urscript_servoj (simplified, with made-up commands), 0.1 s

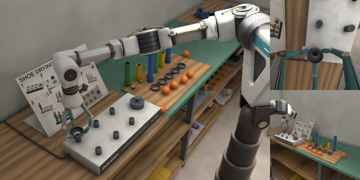R joints 74 12 -64 38 -117 90 89, 710 -78 933, 0 1 -100, -40 91 1, 52, tips 0 -31 199, 27 16 200, -30 17 199. Torso joints 439. Base. Camera 578 773 1742, -10 -80 -58, -99 12 1
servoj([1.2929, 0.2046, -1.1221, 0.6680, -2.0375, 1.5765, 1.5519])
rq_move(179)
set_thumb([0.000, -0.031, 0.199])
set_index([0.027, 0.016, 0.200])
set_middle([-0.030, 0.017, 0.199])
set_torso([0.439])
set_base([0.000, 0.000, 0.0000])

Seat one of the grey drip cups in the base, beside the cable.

servoj([1.2904, 0.2062, -1.1223, 0.6710, -2.0381, 1.5717, 1.5522])
rq_move(200)
set_thumb([0.000, -0.021, 0.197])
set_index([0.014, 0.007, 0.196])
set_middle([-0.016, 0.009, 0.196])
set_base([0.000, 0.000, 0.0002])
